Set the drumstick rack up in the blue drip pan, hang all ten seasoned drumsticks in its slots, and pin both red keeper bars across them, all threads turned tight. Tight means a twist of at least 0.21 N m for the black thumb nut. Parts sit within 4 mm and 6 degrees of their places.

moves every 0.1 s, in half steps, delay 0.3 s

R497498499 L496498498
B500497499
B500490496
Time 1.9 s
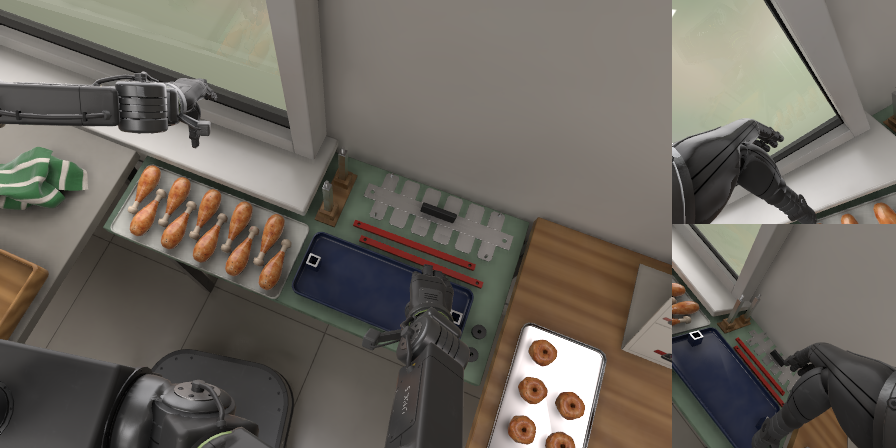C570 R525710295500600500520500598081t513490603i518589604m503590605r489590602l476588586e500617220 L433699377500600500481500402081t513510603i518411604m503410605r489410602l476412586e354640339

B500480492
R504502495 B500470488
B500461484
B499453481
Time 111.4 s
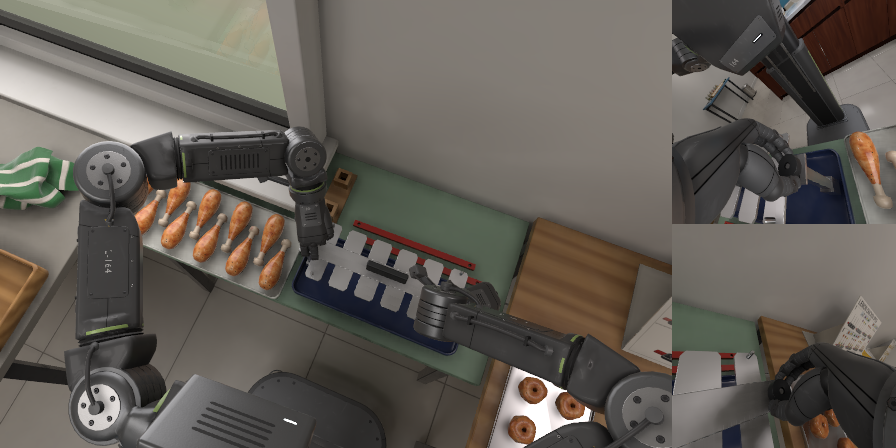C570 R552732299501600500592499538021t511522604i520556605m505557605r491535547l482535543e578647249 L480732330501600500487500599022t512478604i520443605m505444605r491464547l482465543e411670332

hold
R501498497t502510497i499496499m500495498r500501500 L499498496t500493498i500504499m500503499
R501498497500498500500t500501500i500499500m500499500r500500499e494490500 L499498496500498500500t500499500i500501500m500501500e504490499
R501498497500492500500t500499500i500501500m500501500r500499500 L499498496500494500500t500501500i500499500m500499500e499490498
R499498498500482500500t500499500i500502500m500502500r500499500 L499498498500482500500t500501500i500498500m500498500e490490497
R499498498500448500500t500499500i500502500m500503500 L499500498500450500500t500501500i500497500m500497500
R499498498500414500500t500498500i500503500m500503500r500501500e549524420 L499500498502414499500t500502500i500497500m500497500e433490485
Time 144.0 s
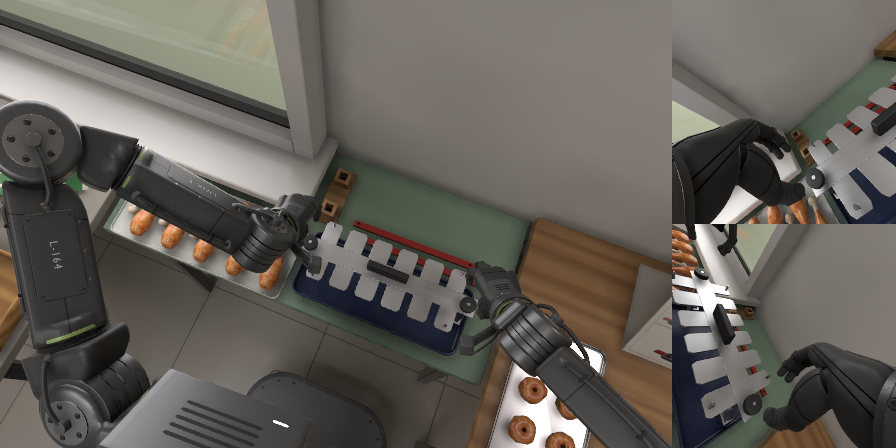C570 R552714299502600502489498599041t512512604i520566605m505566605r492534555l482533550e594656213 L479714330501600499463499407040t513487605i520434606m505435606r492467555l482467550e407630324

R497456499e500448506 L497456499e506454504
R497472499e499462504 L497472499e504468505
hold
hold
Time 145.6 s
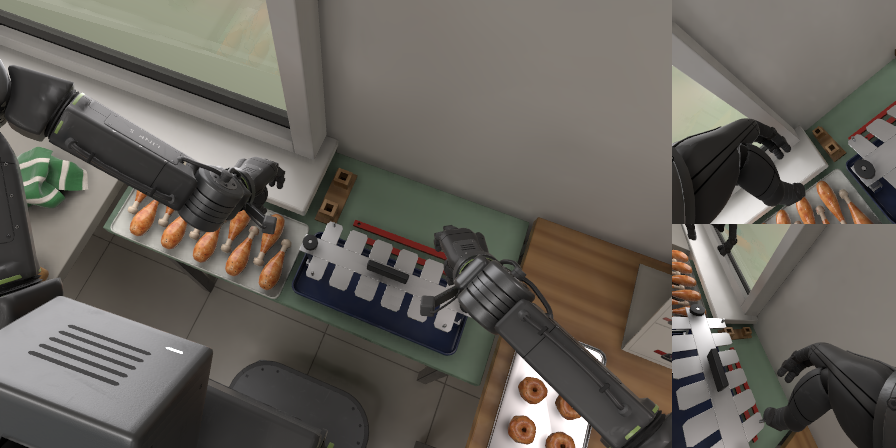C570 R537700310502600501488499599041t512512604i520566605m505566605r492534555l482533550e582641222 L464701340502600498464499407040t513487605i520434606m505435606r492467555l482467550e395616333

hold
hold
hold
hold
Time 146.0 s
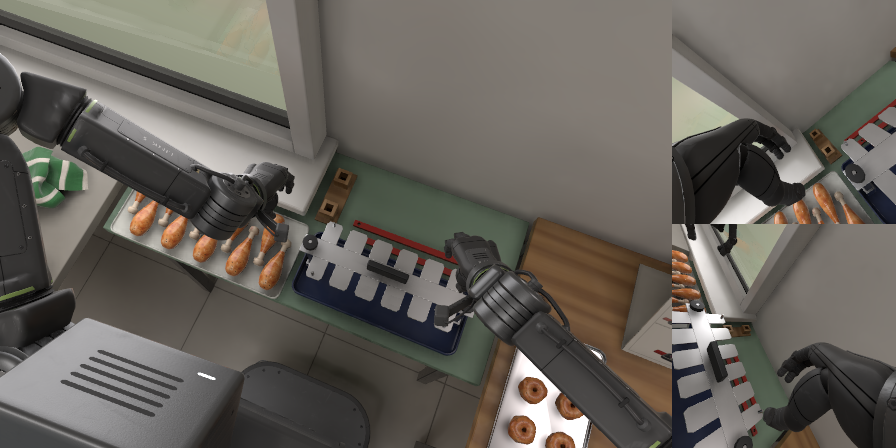C570 R541701307501600502489498599041t512512604i520566605m505566605r492534555l482533550e583641222 L468701337500600499463499407040t513487605i520434606m505435606r492467555l482467550e395616332

hold
hold
hold
hold
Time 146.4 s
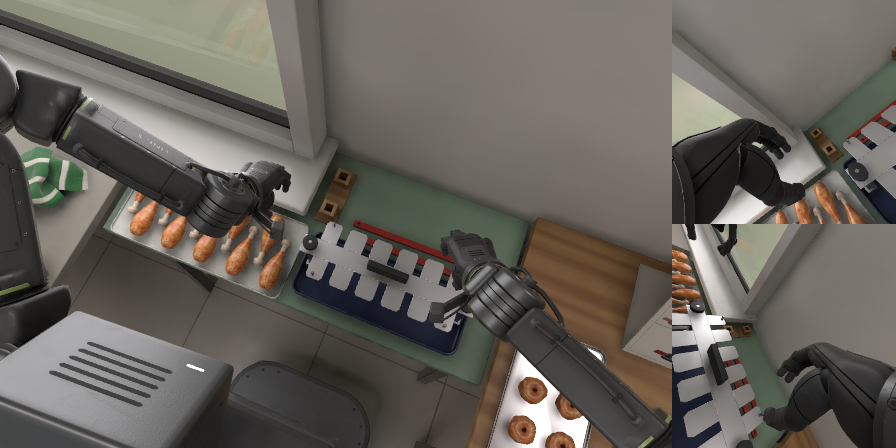C570 R540701308501600502488498599041t512512604i520566605m505566605r492534555l482533550e583641222 L467701338501600499464499407040t513487605i520434606m505435606r492467555l482467550e395616332

hold
Lt500503501i499496501m499504498
Lt500510501i497488501m499518488
Lt499518500i495482499m499527471
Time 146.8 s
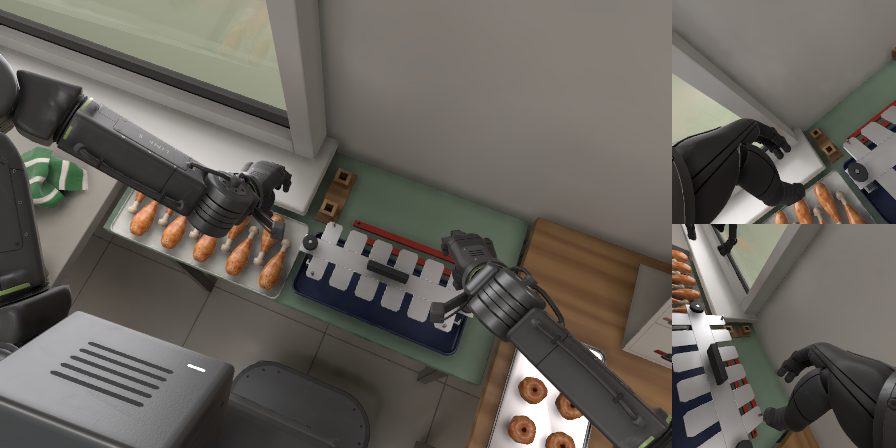C570 R540701308502600502488498599041t512512604i520566605m505566605r492534555l482533550e583641222 L467701338501600499464499407040t513487605i520434606m505435606r492467555l482467550e395616332

Lt500519498i495482497m500521465
Li495489497m501510473
Lm501502486
Lm501501494
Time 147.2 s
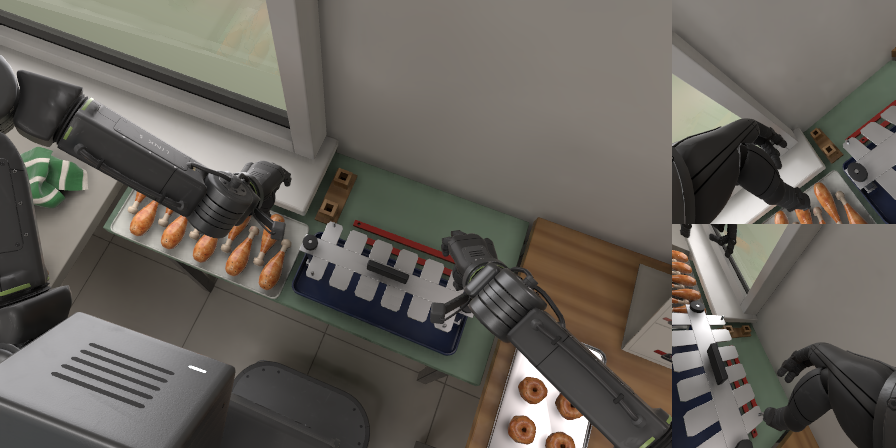C570 R540701308501600502488498599041t512512604i520566605m505566605r492534555l482533550e583641222 L467701338501600499464499407047t513497606i518422607m504454592r492467555l482467550e395616332

Lm500500497
Lt500501500
Rt501501501i500501500
Rt515508501i501510500m500505501r500499502
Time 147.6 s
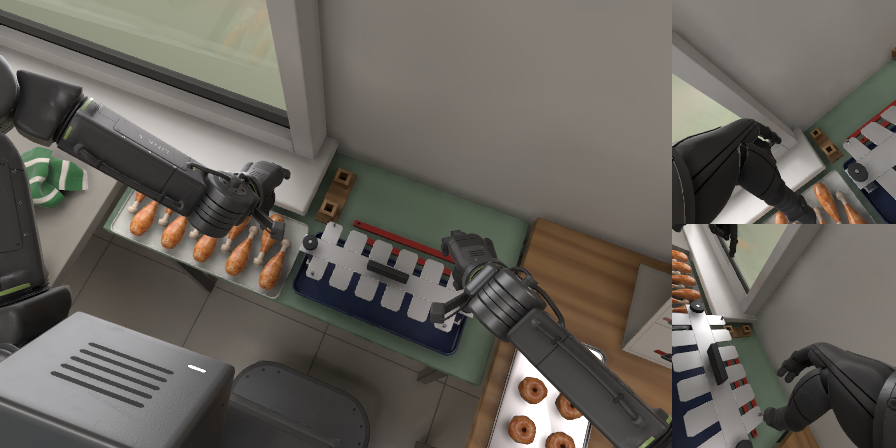C570 R540701308501600502488498599041t512512604i520566605m505566605r492534555l482533550e583641222 L467701338501600499464499407060t513510603i513411604m505463563r492467555l482467550e395616332

Rt537526493i501527496m500518503r499500516l500499507
Rt543544479i502545483m499544495r497525542l497507526
Rt528555466i501542478m499548486r494569536l488538537
Rt498553463m498540479r494585508l482563519
Rt486534476r496562484l485560495
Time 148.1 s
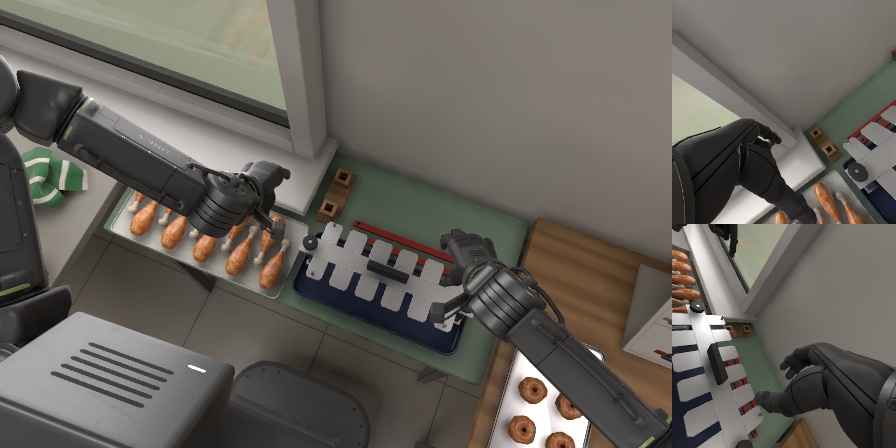C570 R540701308501600502488498599042t539527603i521585604m505579608r492532566l482532554e583641222 L467701338501600499464499407061t513511603i513411604m505463563r492467555l482467550e395616332

Rt495511490l493531487
Rt499499502i501497503m500493506r500504496l501508494
Rt497492510i502488511m500451519r502475515l503495504
Rt487488514i502483514m501414497r505429510l509461511
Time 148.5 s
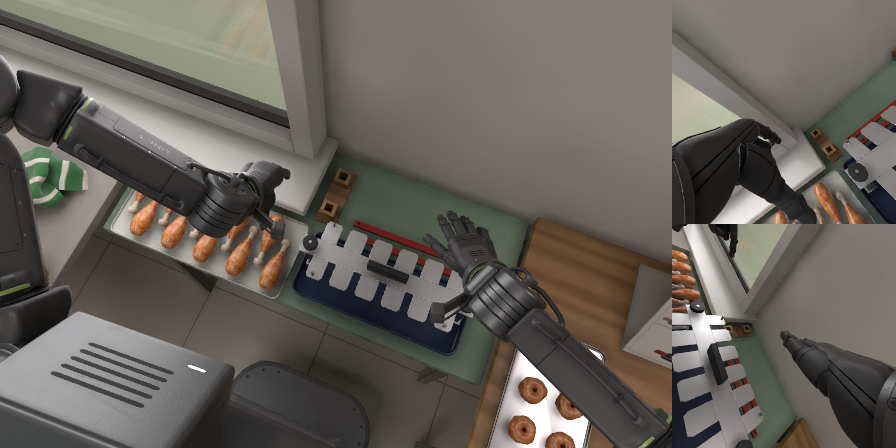C570 R540701308501600502488498599025t551585563i522619583m503626588r485617586l465595579e583641222 L467701338501600499464499407061t513511603i513411604m505463563r492467555l482467550e395616332

Rt480485512i502482512m501422461r506416474l514436491
Rt482489507i501488507m503458449r504443451l513444466
Rt488495501i500491504m501492470l511474460
Rt495497501i499494503m500500489l504496479
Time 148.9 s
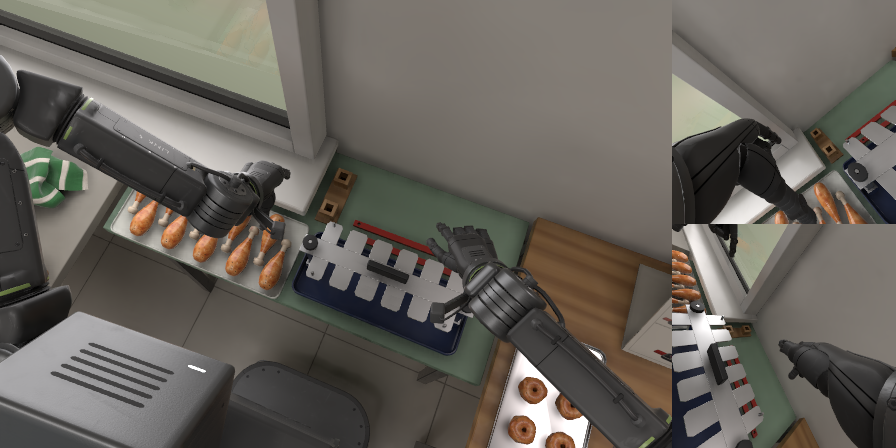C570 R540701308501600502488498599000t543576575i524605595m502556599r489568600l470573587e583641222 L467701338501600499464499407061t513511603i513411604m505463563r492467555l482467550e395616332

Rt499497500m500500496l500501492
Rt500498501i500498501r500501497
hold
R498500501t500499500
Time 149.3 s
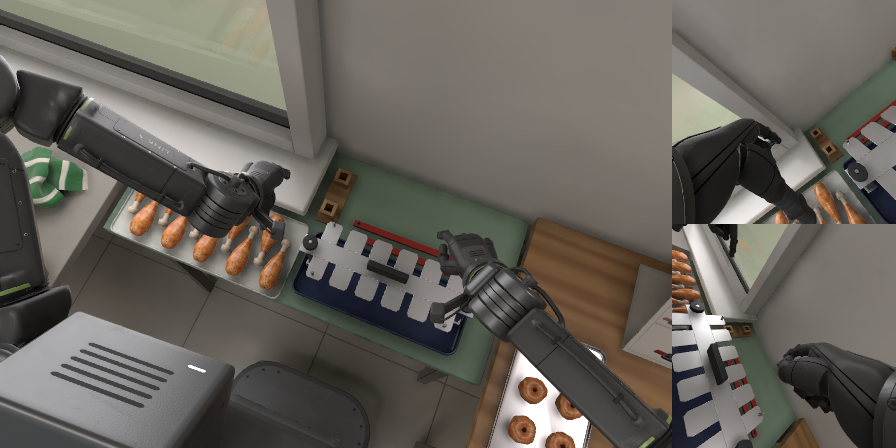C570 R540701308501600502488498599000t528568579i524594601m505534556r491531552l481531549e583641222 L467701338501600499464499407061t513511603i513411604m505463563r492467555l482467550e395616332

R501508515491504503500t499499500
R502516531481508506500
R504526551469510508500
R504532564463512510500
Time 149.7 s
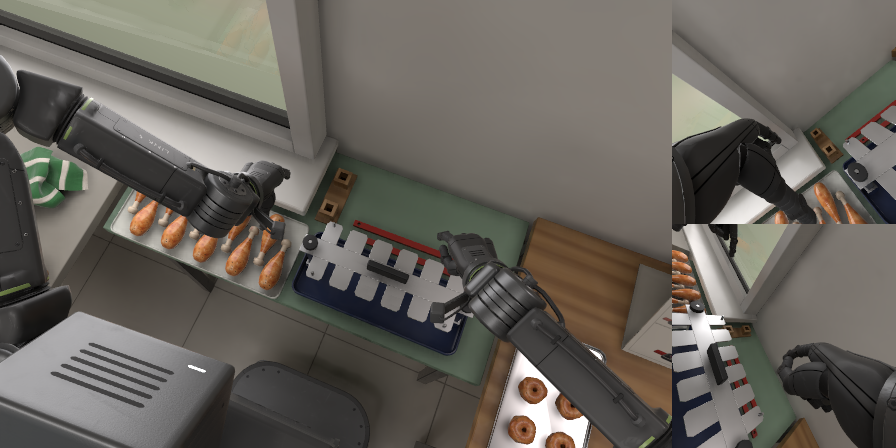C570 R540701308501600502488498599000t528566580i524592602m505534554r491532550l481532546e583641222 L467701338501600499464499407061t513511603i513411604m505463563r492467555l482467550e395616332

R504536570461514511500
R504538570460516511500
R504544568460516511500
R503552566460516511500
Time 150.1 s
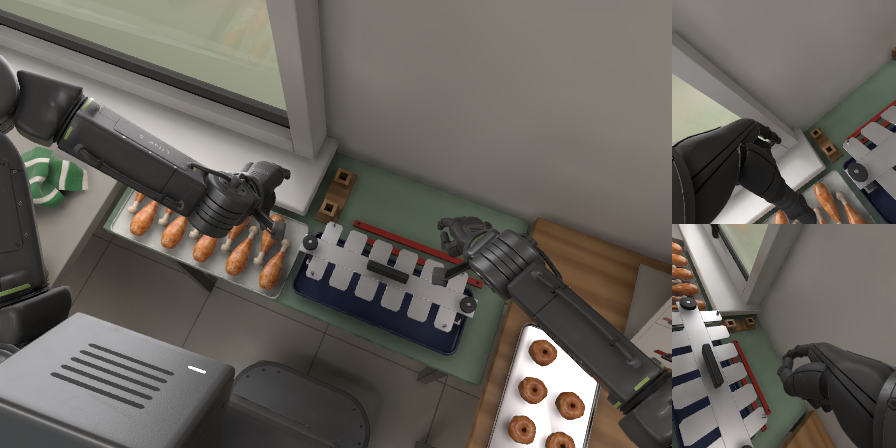C570 R541705314497599487493513599000t527565579i524592602m505534554r491532550l481532546e582638235 L467701338501600499464499407061t513511603i513411604m505463563r492467555l482467550e395616332

R499570561461516511500e451530611
R495588554463514510500
R490608539469512508500
R485622520477508506500
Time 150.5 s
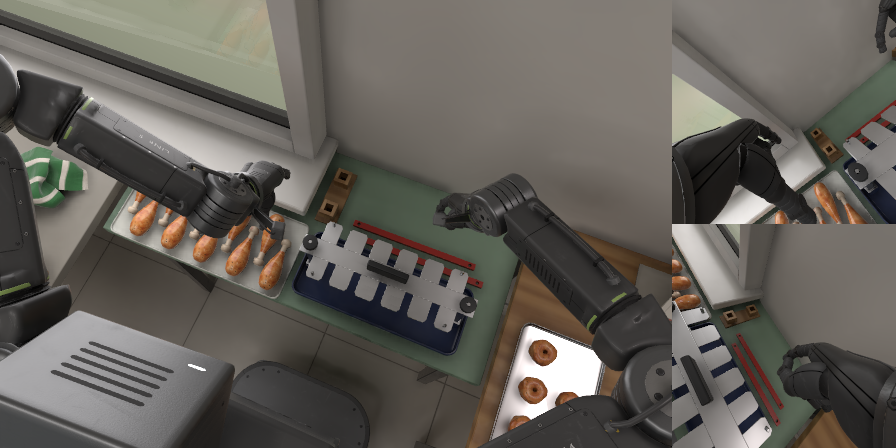C570 R542713327486591461501539592000t527565579i524592602m505534554r491532550l481532546e576639254 L467701338501600499464499407061t513511603i513411604m505463563r492467555l482467550e395616332

R482630504485506505500
R481630494491506503500e463580535
R484620489494504500500e463572534
R486606490496504499500
